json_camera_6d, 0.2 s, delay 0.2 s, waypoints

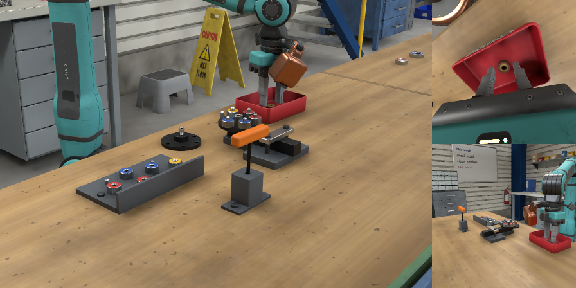R 135 -109 1458, -2 93 38, 84 -19 50, 36. Camera 483, 1 -93 -38
{"arm": {"position": [0.135, -0.109, 1.458], "rotation": [-0.537, -0.326, 0.778, 0.843, -0.191, 0.502], "gripper": 0.036}}

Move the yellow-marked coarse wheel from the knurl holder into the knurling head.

{"arm": {"position": [0.103, -0.142, 1.386], "rotation": [-0.435, -0.347, 0.831, 0.900, -0.151, 0.408], "gripper": 0.036}}
